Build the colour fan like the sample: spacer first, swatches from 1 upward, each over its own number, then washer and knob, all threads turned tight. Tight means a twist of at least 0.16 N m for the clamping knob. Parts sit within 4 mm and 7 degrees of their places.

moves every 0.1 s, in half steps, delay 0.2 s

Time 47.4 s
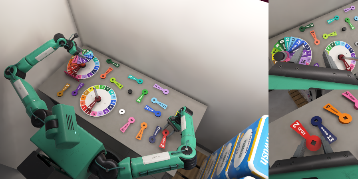C557 R550832371441570460444500583048e566753310 L403772504551584518534500406063e302751440

R386444562501516503500e490478533
R386448562501518503500e488478537
R386450562500520500500e486478542
R385450563500520500500e483478547
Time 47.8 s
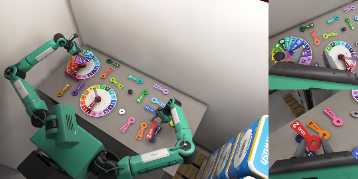C557 R527820384437569465452500588048e564747316 L403772504551584518534499406063e302751440

R385450563501520503500e480480553
R384452562501522503500e478478554
R384454562502522501500e473478558
R385454563500520500500e469478563
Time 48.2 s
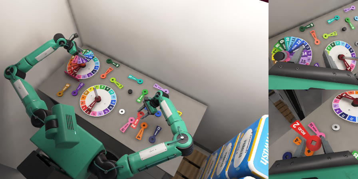C557 R503810397432569474465501594048e561742326 L403772504551584518534499406063e302751440

R385456563501520503500e462476566
R385456563501520503500e458472566
R385456563502520501500e452472568
R385456565502520501500e447472570
